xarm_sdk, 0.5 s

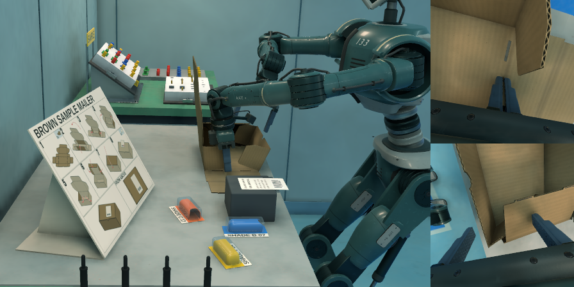R 411 -80 893, 29 1 -96, 95 8 29, 102. L 497 127 816, -15 -1 -99, -4 100 0, 2. Base. Camera 641 1765 1398, -6 -95 -30, -100 5 4
right.set_servo_cartesian([411.4, -79.6, 892.5, 162.9, 0.5, 94.5])
right.set_gripper_position(786)
left.set_servo_cartesian([496.6, 127.5, 816.0, -179.9, -8.4, -178.0])
left.set_gripper_position(17)
base.move(0.0, 0.0, 0.0)

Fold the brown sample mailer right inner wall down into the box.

right.set_servo_cartesian([426.0, -77.9, 885.9, 164.3, 0.2, 92.8])
right.set_gripper_position(678)
left.set_servo_cartesian([495.1, 128.9, 801.1, -179.7, -9.4, -178.0])
left.set_gripper_position(0)
base.move(0.1, 0.1, 0.0)
